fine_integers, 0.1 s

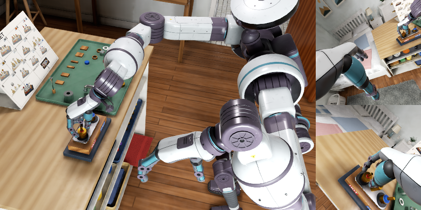R 796 308 946, 0 -1 -100, 98 19 0, 6, tips 0 40 153, 43 78 154, 9 55 87. L 451 679 1229, 1 0 -100, -100 0 -1, 119, tips 21 14 152, 30 -130 154, 6 -130 154. Camera 505 1171 1927, 0 -73 -68, -100 -6 6
79629,30784,94645,19989,24187,-75,622,-25,3980,15319,4285,7795,15442,851,5489,8707,45093,67904,122851,-22201,22197,-100,11900,2136,1353,15193,2990,-12960,15360,575,-13011,15448

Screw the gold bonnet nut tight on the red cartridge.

79625,30806,94671,19992,24181,-72,0,865,5168,15225,3702,6651,15196,849,5483,8713,45094,67904,122848,-22180,22219,-100,11900,2136,1352,15193,2990,-12959,15360,575,-13010,15448
